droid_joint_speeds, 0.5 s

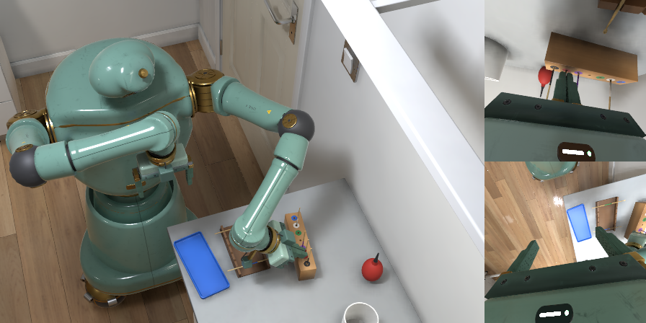R joints 141 5 -85 89 -96 121 -133, 410 42 287, 0 0 -100, 0 100 0, 110. L joints 127 33 -127 95 -147 123 -83, 586 350 81, 10 72 -69, -99 14 0, 1. Torso joints 184. Camera 1357 -126 1649, -56 22 -80, 33 94 3

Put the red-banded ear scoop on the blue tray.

[0.00, 0.00, 0.00, 0.00, 0.00, 0.00, 0.00, 0.00, 0.21, 0.01, 0.01, 0.01, 0.03, 0.15, -0.22, 1.00, -0.001]
